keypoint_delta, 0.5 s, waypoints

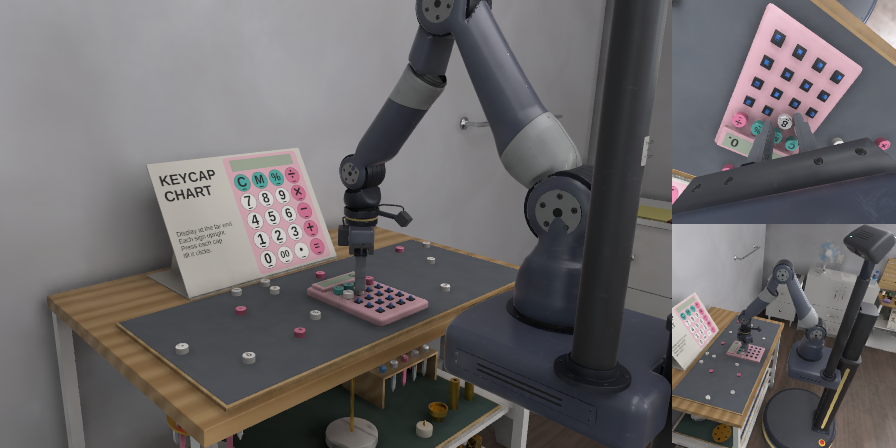R 52 418 1118, 0 100 0, -2 0 -100, 30. Base. Camera 474, 0 26 97, 100 -1 0

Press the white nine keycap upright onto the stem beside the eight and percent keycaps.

R314485527469500496530500504
